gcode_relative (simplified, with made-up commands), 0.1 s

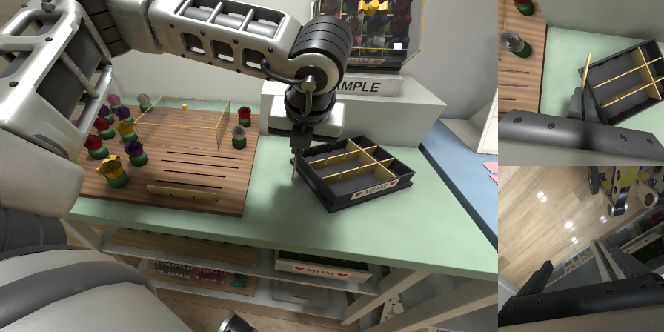R 220 -360 93, 0 0 -100, 0 100 0, 110. L 444 135 94, 40 12 -91, 28 -96 0, 2. Base. Head 32 42. Camera 110 44 346, 62 39 -68, 53 -85 0

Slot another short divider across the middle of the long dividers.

T2 G91 G1 X6.2 Y-8.9 Z0.4 A0.1 B0.0 C4.1 S0.0
